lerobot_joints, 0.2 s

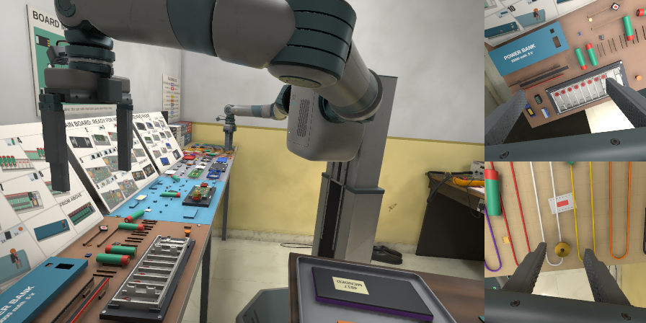R joints 115 110 -113 72 -98 88 -7, 221 -877 40, 0 0 -100, -49 -87 0, 60. L joints 101 49 -93 80 -84 97 2, 675 401 215, -1 0 -100, -47 -88 0, 128. Torso joints 715. Base. Camera 533 894 352, -22 -95 -21, -97 21 7
{"right_j1.pos": 114.9, "right_j2.pos": 110.3, "right_j3.pos": -113.2, "right_j4.pos": 72.1, "right_j5.pos": -97.8, "right_j6.pos": 87.7, "right_j7.pos": -7.0, "right_grip.pos": 47, "left_j1.pos": 100.6, "left_j2.pos": 49.4, "left_j3.pos": -92.9, "left_j4.pos": 79.7, "left_j5.pos": -84.1, "left_j6.pos": 96.6, "left_j7.pos": 2.2, "left_grip.pos": 100, "t1.pos": 714.7, "forward.pos": 0.0, "left.pos": 0.0, "turn_left.pos": 0.0}

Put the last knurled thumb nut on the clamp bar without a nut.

{"right_j1.pos": 114.9, "right_j2.pos": 110.2, "right_j3.pos": -113.7, "right_j4.pos": 72.1, "right_j5.pos": -97.8, "right_j6.pos": 87.1, "right_j7.pos": -6.8, "right_grip.pos": 47, "left_j1.pos": 100.6, "left_j2.pos": 49.4, "left_j3.pos": -92.8, "left_j4.pos": 79.7, "left_j5.pos": -84.1, "left_j6.pos": 96.6, "left_j7.pos": 2.2, "left_grip.pos": 100, "t1.pos": 714.7, "forward.pos": 0.2, "left.pos": -0.1, "turn_left.pos": 0.0}
